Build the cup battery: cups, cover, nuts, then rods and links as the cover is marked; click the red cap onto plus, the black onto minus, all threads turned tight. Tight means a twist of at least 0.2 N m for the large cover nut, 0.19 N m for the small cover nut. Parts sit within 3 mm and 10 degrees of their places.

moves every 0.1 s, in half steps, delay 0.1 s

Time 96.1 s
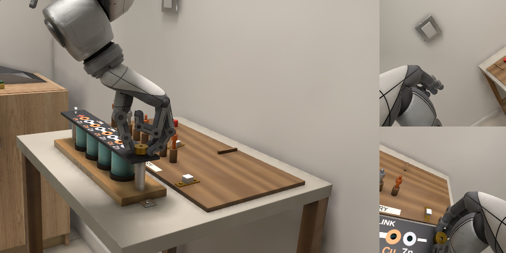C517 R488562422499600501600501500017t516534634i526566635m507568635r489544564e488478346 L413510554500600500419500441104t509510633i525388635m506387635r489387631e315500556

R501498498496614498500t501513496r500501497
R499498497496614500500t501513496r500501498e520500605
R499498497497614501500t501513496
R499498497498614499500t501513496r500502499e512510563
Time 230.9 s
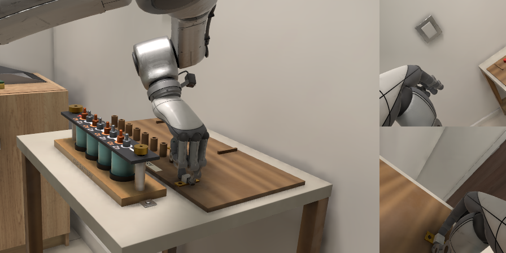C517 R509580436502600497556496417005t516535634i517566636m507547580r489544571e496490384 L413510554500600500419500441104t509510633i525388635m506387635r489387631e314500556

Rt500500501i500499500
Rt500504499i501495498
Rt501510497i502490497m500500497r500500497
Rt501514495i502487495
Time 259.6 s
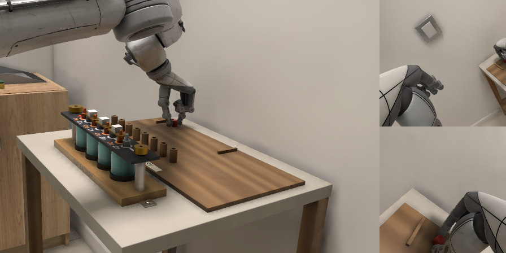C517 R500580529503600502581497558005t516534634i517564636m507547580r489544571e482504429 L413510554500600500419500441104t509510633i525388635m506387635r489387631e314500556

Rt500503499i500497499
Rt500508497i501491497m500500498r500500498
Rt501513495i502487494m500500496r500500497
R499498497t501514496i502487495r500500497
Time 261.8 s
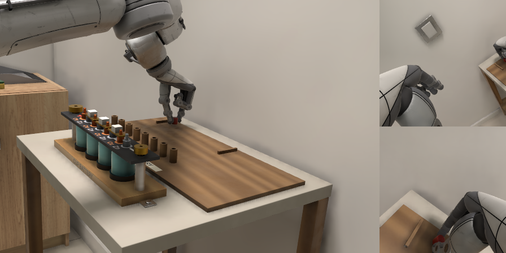C517 R499576528503600502581497558003t516536634i517562636m507549568r489546560e483500427 L413511554500600500419500441104t509510633i525388635m506387635r489387631e314500556

R451434441t501514496e504434460
R437444428t501514495
R432456420t501514495
R431464418t501514496
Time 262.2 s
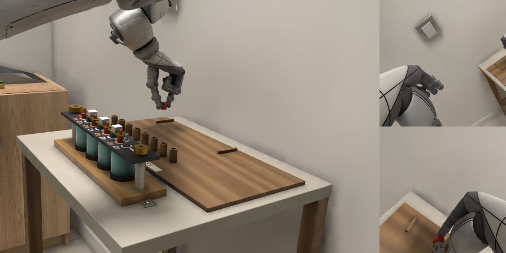C517 R489564516503600503581496558003t516537634i517562636m507549568r489546560e484486416 L413510554500600500419500441104t509510633i525388635m506387635r489387631e314500556

R431470418t501513496
R430474415t501513496
R428478414t501514496
R426480413t501514496
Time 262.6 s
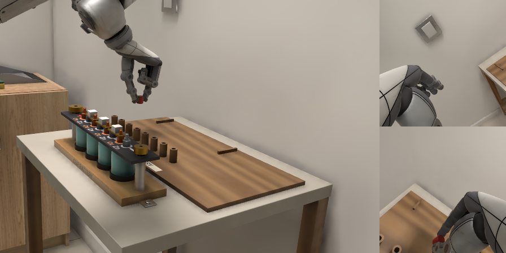C517 R475558500503600503581496558003t516536634i517562636m507549568r489546560e484476406 L413510554500600500419500441104t509510633i525388635m506387635r489387631e314500556

R425482415t501514496e488460465
R429484417t501514496e485462471
R430486420t501514496
R439488428t501514496
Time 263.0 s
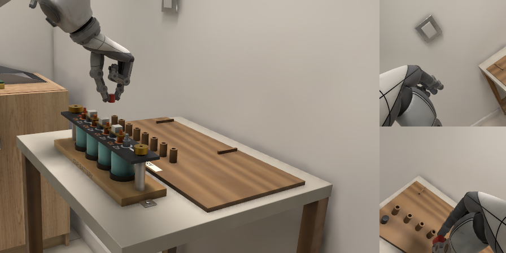C517 R460555483503600503581496558003t516536634i517562636m507549568r489546560e481468399 L413510554500600500419500441104t509510633i525388635m506387635r489387631e314500556

R454494444t501514496
R472496466t501514496
R488498483t501514496
R496498494t501514496
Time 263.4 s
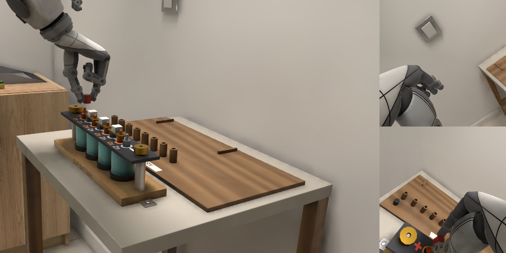C517 R452553474503600503581496558003t516536634i517562636m507549568r489546560e480466397 L413510554500600500419500441104t509510633i525388635m506387635r489387631e315500556

Rt501514496
Rt501514496
R497502496t501514495
R497510496t501514495
R497514496t501513496
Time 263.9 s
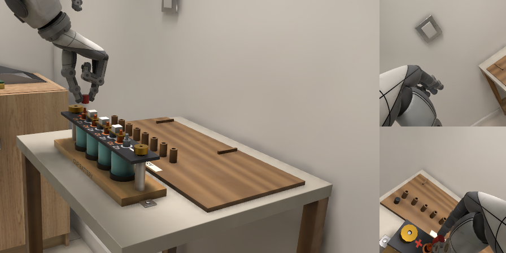C517 R452554473503600502581497558003t516537634i517562636m507549568r489546560e480466398 L413510554500600500419500441104t509510633i525388635m506387635r489387631e315500556

R499514497t501513496
R499510497t501513496
Rt501513496
Rt500513496
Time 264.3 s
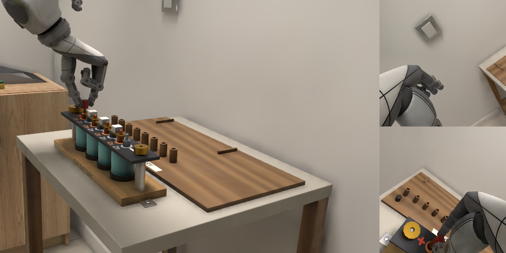C517 R452557473503600502581497558003t516536634i517562636m507549568r489546560e480467399 L413510554500600500419500441104t509510633i525388635m506387635r489387631e315500556

Rt500513496
Rt500513496
R499502497t500513496
R499508497t500513496
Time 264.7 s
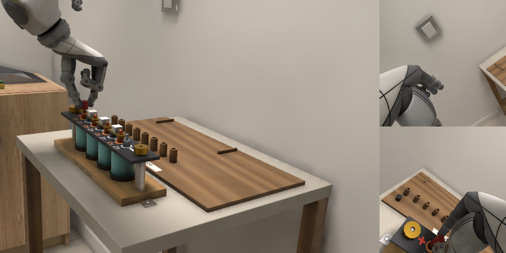C517 R452557473503600502581497558003t516536634i517562636m507549568r489546560e480467399 L413510554500600500419500441104t509510633i525388635m506387635r489387631e315500556

R499510497t500507498i501493498
R499506497t500499500i500499500
Ri500501500
hold
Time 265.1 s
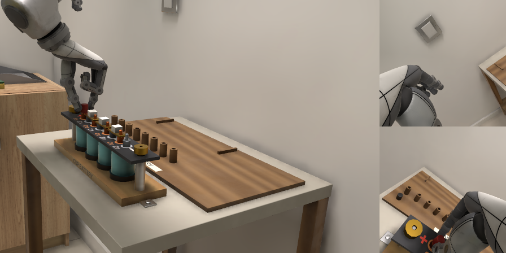C517 R452559473503600502581497558006t516534634i517564636m507549568r489546560e480468400 L413510554500600500419500441104t509510633i525388635m506387635r489387631e315500556

Rt500500499i500501500
Rt500499500i500501500
Rt499497500i499504500
hold
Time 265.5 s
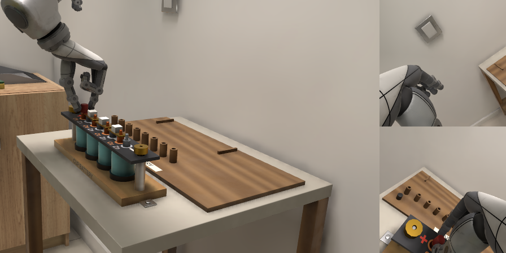C517 R452559473503600502581497558008t516533634i517566636m507549568r489546560e480468400 L413510554500600500419500441104t509510633i525388635m506387635r489387631e315500556

Rm500499503r500499503
R499492497t500501500m500499505r500498506
R499484497t500501500m500499508r500497507
R499478497t501504500i501494499m500499510r500498508
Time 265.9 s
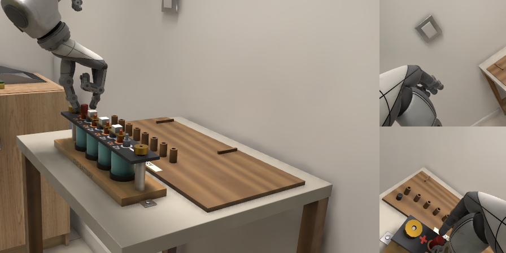C517 R452557474503600502581497558010t516532634i516569636m507547573r489544566e480467399 L413510554500600500419500441104t509510633i525388635m506387635r489387631e315500556

R497480496t501505500i501493500
R497486496i501494500
Rt501504500i501495500
Rt501504500i501494500
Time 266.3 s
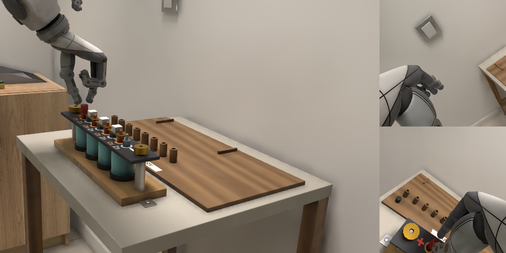C517 R451554473503600502581497558000t516538634i518561636m507547580r489543571e480466398 L413510554500600500419500441104t509510633i525388635m506387635r489387631e315500556

Rt501504500i501494500
R500502496t500504500i500495499
R500508496t501504500e500500504
R499512497t501504500
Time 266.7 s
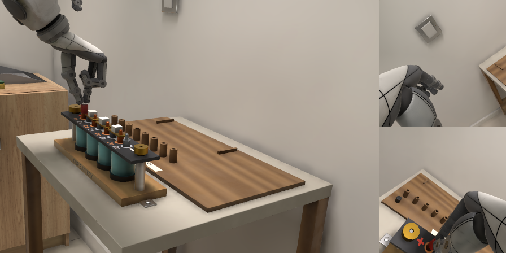C517 R451555473503600502581497558000t517541635i518554635m507547580r489543571e480466398 L413510554500600500419500441104t509510633i525388635m506387635r489387631e315500556

R499512497t500502499i500499500
R499516497t501505498i501496499m500500499
R501522498t502520492i504478490m500500498r500501498
R502522496t502521492i504476489m500500496r500500497
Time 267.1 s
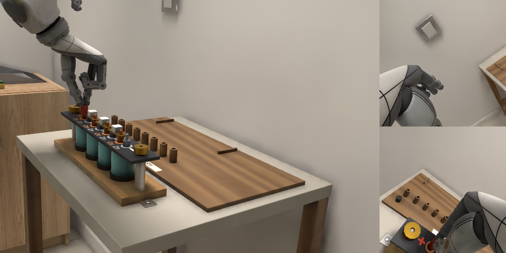C517 R451556474503600503581496558000t517542634i518555635m507547579r489543571e480466399 L413510554500600500419500441104t509510633i525388635m506387635r489387631e315500556

R500520496t502522492i504476489r500500497
Rt502522491i504475488m500500497r500500497
Rt502523491i504474488m500500497r500500497
Rt503524490i505473487m500500497r500500497
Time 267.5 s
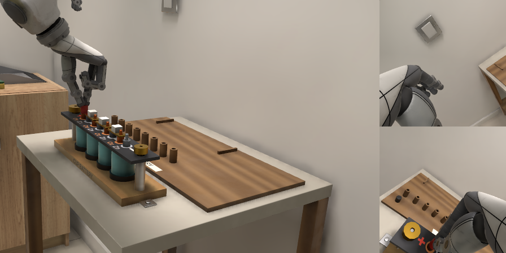C517 R452556473503600503581496558000t517542634i519554635m507547575r489543566e480466399 L413510554500600500419500441104t509510633i525388635m506387635r489387631e315500556

R499508497t503525489i505472486m500500497r500501497
R499488497t503527489m500500497r500501497
R500480509499496502500t503527488i506471485m500500497
R500484531500488500500t501515495i502487495m500501498r500501498
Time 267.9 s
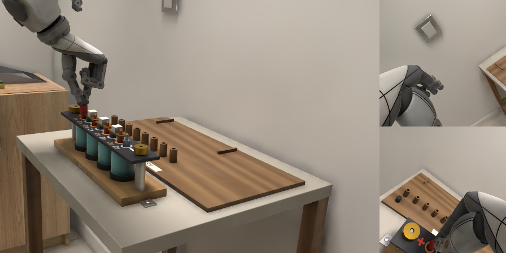C517 R452554474502600502581497559000t517543634i518552635m507547571r489544563e480466398 L413511554500600500419500441104t509510633i525388635m506387635r489387631e315500556

R501498558500478500500t501513496i502490496r500501500
R504518584500470500500t500503498i500501499m500500504r500500503
R506532598500464500500t499492500i498517502m500499508r500499506
R507540605503462499500t498488500i497521502m500499508r500499506e508552557
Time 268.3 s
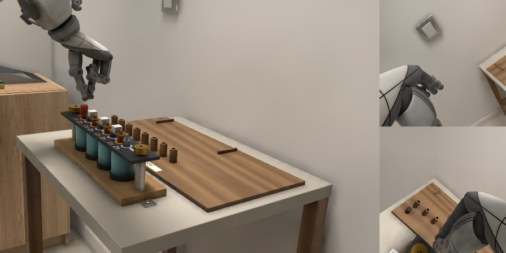C517 R452557490502600501568498573000t517541634i518557636m507547574r489544566e481472406 L413510554500600500419500441104t509510633i525388635m506387635r489387631e314500556

R505544600504462500500i498515499m499500506r500499506e506556556
R504548593504464500500
R504548575503468499500i500501499
R504544551503476499500
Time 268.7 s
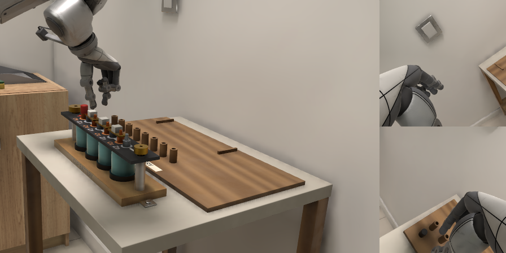C517 R453567509502600502548498588013t515530634i516571635m506547580r489543571e482483417 L413510554500600500419500441104t509510633i525388635m506387635r489387631e315500556

R503532526504484502500
hold
hold
hold
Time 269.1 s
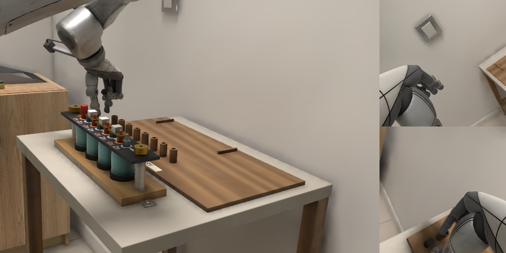C517 R453571513501600503542497591013t515530634i516571635m506547580r489543571e483487418 L413510554500600500419500441104t509510633i525388635m506387635r489387631e315500556

R499498497501500498500
hold
hold
R496510503
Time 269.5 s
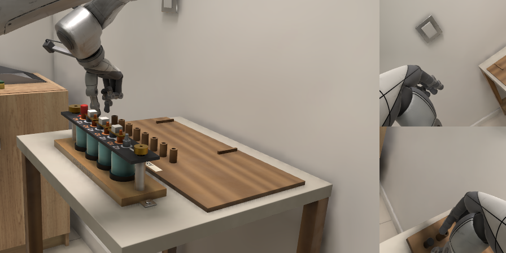C517 R453571513502600503542497591013t515530634i516571635m506547580r489543571e483487419 L413510554500600500419500441104t509510633i525388635m506387635r489387631e315500556

R496520509
R497528507
R499528502
R499526497
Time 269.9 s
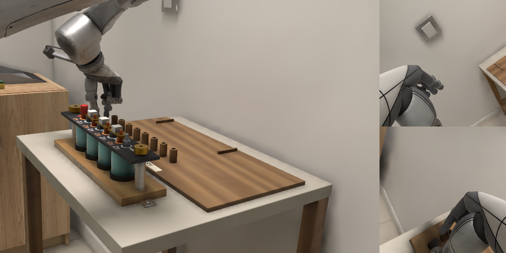C517 R453576515502600503542497591013t515530634i516571635m506547580r489543571e483490421 L413510554500600500419500441104t509510633i525388635m506387635r489387631e315500556

R499522497
R499514497
hold
hold
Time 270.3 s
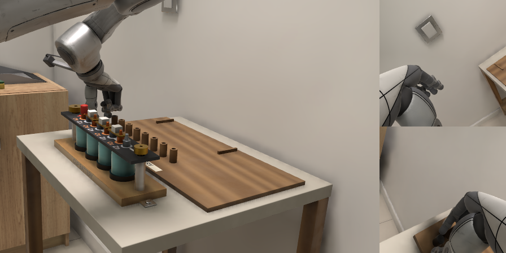C517 R453580515502600503541497591013t515530634i516571635m506547580r489543571e483492422 L413510554500600500419500441104t509510633i525388635m506387635r489387631e315500556

Rt501503500i500499500
Rt501506500i500496500
Rt501506500
Rt501505500i500496500
Rt501505500i500496500
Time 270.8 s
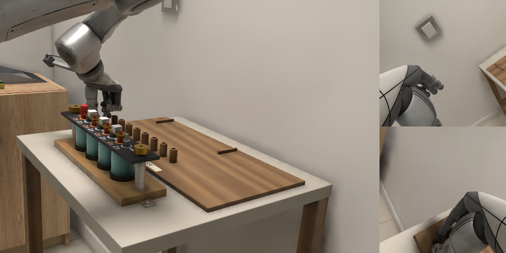C517 R453580515502600503541497591005t516536634i517567635m506547580r489543571e483492422 L413510554500600500419500441104t509510633i525388635m506387635r489387631e315500556

Rt501505500i500496500
Rt500503499i500497499
Rt500507497i501492497m500500498r500500498
Rt501513495i502487495m500500496r500500497
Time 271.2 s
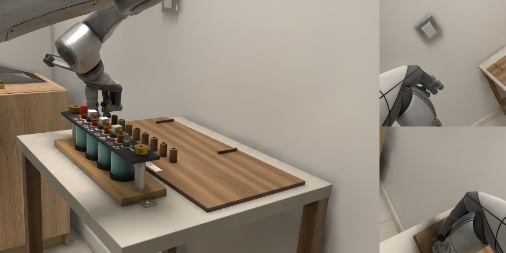C517 R453579515502600503542497591002t516538634i517565635m506547580r489543571e483492422 L413510554500600500419500441104t509510633i525388635m506387635r489387631e315500556

Rt501514495r500500497
Rt501514495i502488496m500500497r500500497
Rt501513496m500500497r500500497
Rt501513496m500500497r500500497
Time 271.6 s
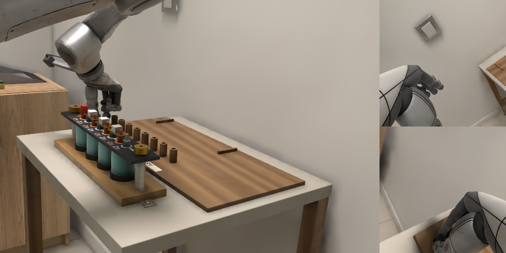C517 R453580515502600503542497591001t517539634i517565635m506547576r489543567e483492422 L413510554500600500419500441104t509510633i525388635m506387635r489387631e315500556

Rt501513496m500500497r500501497
Rt501513496m500500497r500501497
Rt501513496m500500497r500501497
R499490497t501513496m500500497r500501497
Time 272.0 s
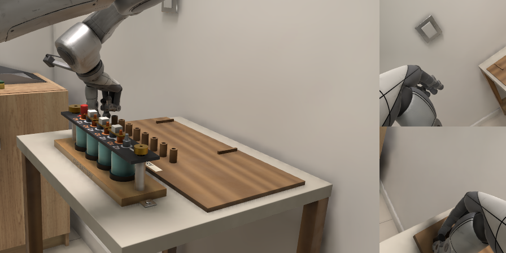C517 R453580515502600503542497591001t517539634i517565635m507547572r489545563e483492422 L413510554500600500419500441104t509510633i525388635m506387635r489387631e315500556

R500478496t501513496m500500497
R504452482500506500500t501513496m500501497r500501499
R511430463500512500500t501513496r500501499
R519422438500516500500t501513496
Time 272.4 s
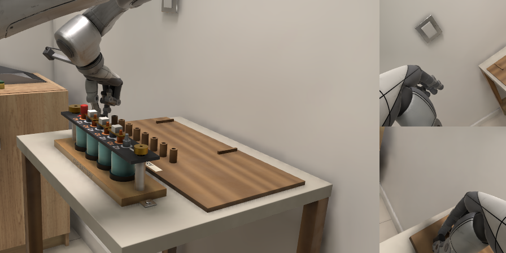C517 R454571512502600503545496589002t517539634i517565635m507548568r489546561e483487418 L413511554500600500419500441104t509510633i525388635m506387635r489387631e315500556

R525432416500518500500t501513496e511446427
R530446401500518500500t501513496e514452416
R532456396497518501500t501513496e515462409
R534466392497518501500t501513496e515472405
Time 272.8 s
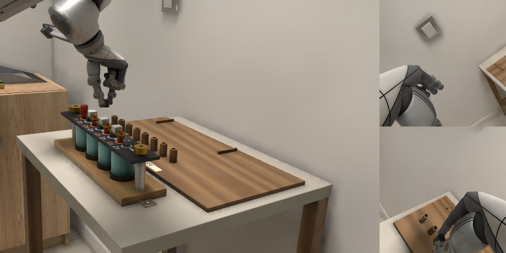C517 R460560494502600504556496583002t517539634i517565635m507549568r489546560e486477401 L413510554500600500419500441104t509510633i525388635m506387635r489387631e314500556

R535470390497518501500t501513496e511476403
R535476390498518499500t501513496
R536480389498520499500t501513496
R535486386497520501500t501513496
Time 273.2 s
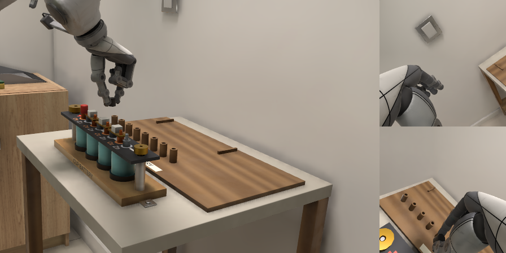C517 R467554472503600503566496575002t517539634i517565635m507549568r489546560e488472380 L413510554500600500419500441104t509510633i525388635m506387635r489387631e314500556

R535488386497518501500t501513496
R535490386497518501500t500513496e492502387
R536492389498518499500t500513496e486506387
R533496394498518499500t500513496e484514390
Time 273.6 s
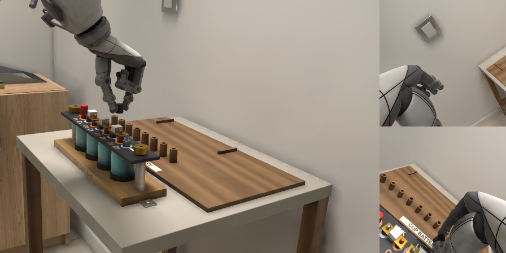C517 R475552450503600503575496566002t517539634i517565635m507549568r489546560e487473356 L413510554500600500419500441104t509510633i525388635m506387635r489387631e314500556

R532500402497516501500t500513496e482522398
R524506423497512501500t500513496
R517508446498510499500t500513495
R507506472t500513495
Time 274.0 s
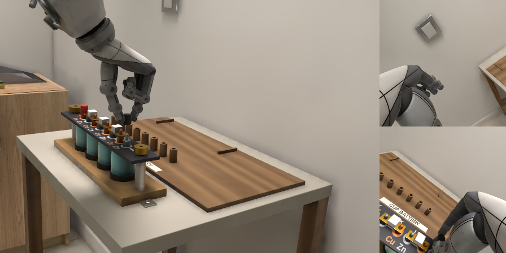C517 R480553434503600502581496559002t517539634i517565635m507549568r489546560e484477339 L413510554500600500419500441104t509510633i525388635m506387635r489387631e314500556

Rt500513496
Rt500513496
R498500499t500513496
Rt500513496
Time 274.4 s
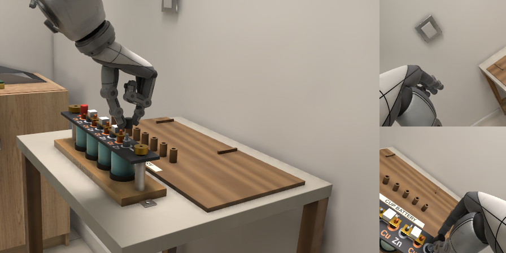C517 R480554433503600502581497558002t517539634i517565635m507549568r489546560e484477338 L413510554500600500419500441104t509510633i525388635m506387635r489387631e314500556

Rt500513496
Rt500513496
R498500499t500513496
Rt500513496
Rt500513496
Rt500513496
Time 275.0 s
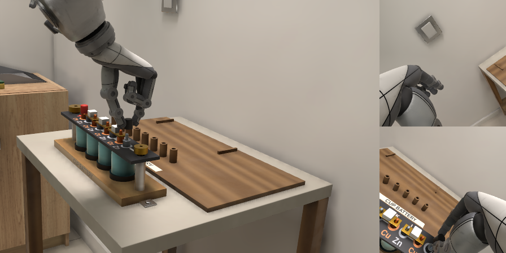C517 R480554433503600502581497558002t517539634i517565635m507549568r489546560e484477338 L413510554500600500419500441104t509510633i525388635m506387635r489387631e314500556

Rt500513496
R497502496t500513496
R496508494t500513496
R496514494t500513496
R497514496t500513496
R499510497t500513496
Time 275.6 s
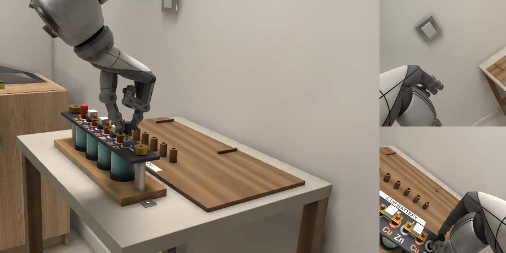C517 R480556432503600502581497558002t517539634i517565635m507549568r489546560e484478338 L413510554500600500419500441104t509510633i525388635m506387635r489387631e314500556

Rt500513496
Rt500513496
Rt500513496
Rt500513495
R498502499t500513495
R498508499t500513496
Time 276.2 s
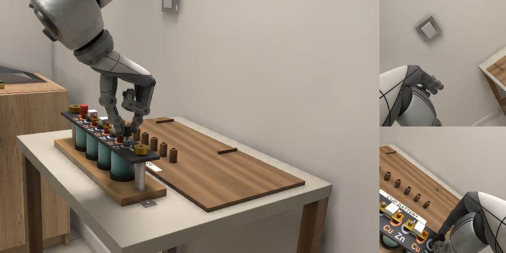C517 R480557432503600502581497558002t517539634i517565635m507549568r489546560e485478339 L413510554500600500419500441104t509510633i525388635m506387635r489387631e314500556

R499510497t500506498i501494498
R499506497t500500501i500499500
Rt500499500i500501500
hold
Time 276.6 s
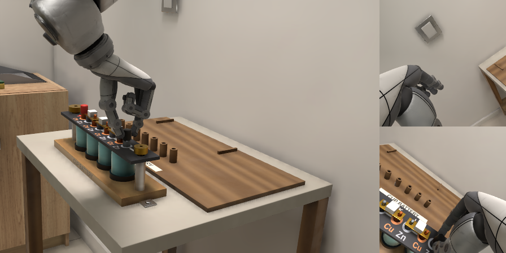C517 R480559432503600502581497558004t516537634i517566635m507549568r489546560e485479339 L413510554500600500419500441104t509510633i525388635m506387635r489387631e314500556

R498498499i500501500
Rt500499500i500501500
Ri500501500
R499498497t500499500
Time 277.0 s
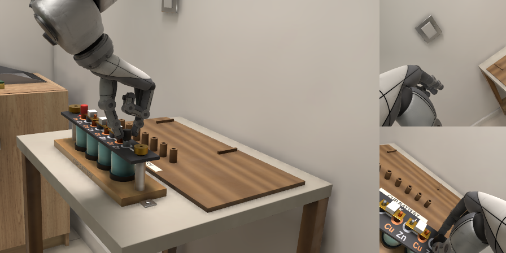C517 R480559432503600502581497558006t516536634i517568635m507549568r489546560e485479339 L413510554500600500419500441104t509510633i525388635m506387635r489387631e314500556

Rt500499500m500500501r500499501
Rt500497500m500499505r500498505
R498494499m500499504r500497507
R500484500m500499507r500498507
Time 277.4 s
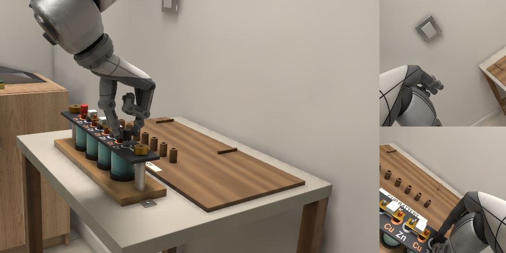C517 R480559432503600502581497558008t516534634i517568635m507548571r489544563e485479339 L413510554500600500419500441104t509510633i525388635m506387635r489387631e314500556

R501478498t501504500i500498500m500500509r500500507
R501478498i500496500m500500507
R499484497t501504500
Rt501504500i500496500
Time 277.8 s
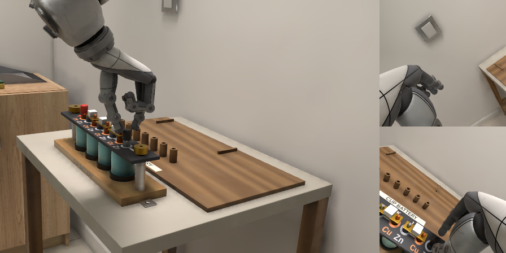C517 R480555432503600502581497558003t516537634i517566635m507547580r489544571e484478337 L413510554500600500419500441104t509510633i525388635m506387635r489387631e314500556

R498498499i500496500
Rt500503500i500496500
R498504499t500503500i500496500
R499508497t501503500i501496500
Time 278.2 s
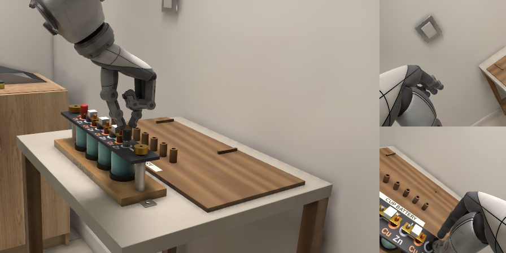C517 R480555432503600502581497558000t517541634i517561635m507547580r489544572e484478338 L413510554500600500419500441104t509510633i525388635m506387635r489387631e314500556

R499512497t501504500i501495500
R499512497
R499516497t500505498i500495498r500500499
R499522497t502516494i503483493m500500497r500500497
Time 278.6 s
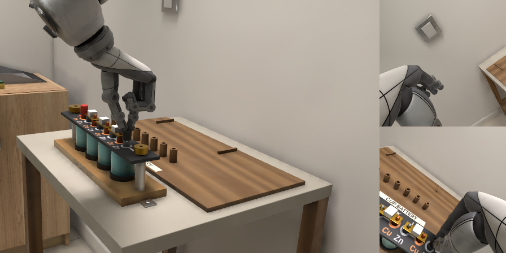C517 R480556433504600502581496558000t517543635i518558636m507547580r489544572e485478338 L413510554500600500419500441104t509510633i525388635m506387635r489387631e314500556

R499524497499500502500t503526489i505474488e506502510
Rt503529487i505472486m500500496r500500497e505502507
Rt503527488m500500497r500500497
Rt503526488m500500497r500500497
